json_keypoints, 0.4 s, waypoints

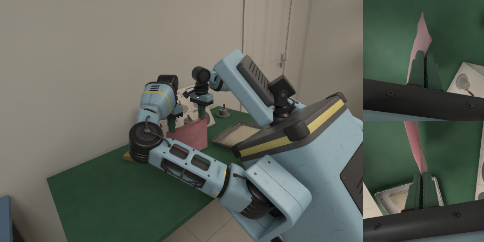R 545 -5 1009, 4 0 -100, 100 5 4, 2. L 541 187 1010, 4 1 -100, 100 3 4, 2. Base. Camera -125 642 1395, 73 -56 -40, -64 -76 -9
{"right": {"points": [540.0, -4.8, 1128.6, 533.6, -5.5, 1008.2, 555.8, -4.4, 1009.1]}, "left": {"points": [535.9, 185.4, 1129.9, 551.8, 187.3, 1010.5, 529.6, 186.6, 1009.6]}, "base": [0.0, 0.0, 0.000]}

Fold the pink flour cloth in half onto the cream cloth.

{"right": {"points": [592.8, -85.2, 1127.6, 597.2, -85.6, 1007.2, 619.9, -83.2, 1010.2]}, "left": {"points": [580.6, 111.0, 1128.9, 608.3, 114.8, 1011.6, 585.5, 112.9, 1008.4]}, "base": [0.0, -1.1, 0.000]}
